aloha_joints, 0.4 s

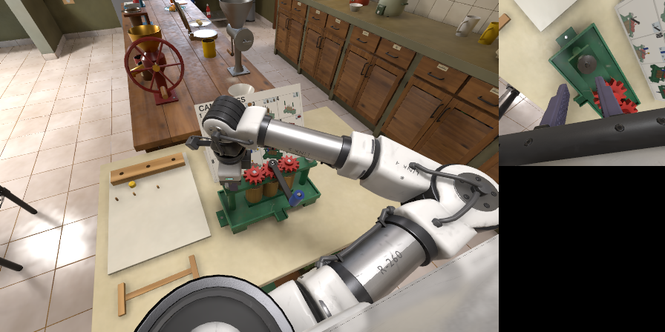R joints 88 95 -78 136 -87 92 -19, 584 -123 234, 16 -7 -99, 91 -38 17, 38. Torso joints 677. Base. Head -22 49. Camera 243 -29 686, 61 -25 -75, -37 -93 0
[1.531, 1.665, -1.361, 2.372, -1.520, 1.600, -0.326, 0.35, 0.677, 0.000, 0.000, 0.000, -0.383, 0.849]

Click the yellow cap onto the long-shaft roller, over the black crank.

[1.198, 1.657, -1.498, 2.211, -1.593, 1.583, 0.045, 0.35, 0.676, 0.000, 0.000, 0.000, -0.382, 0.849]
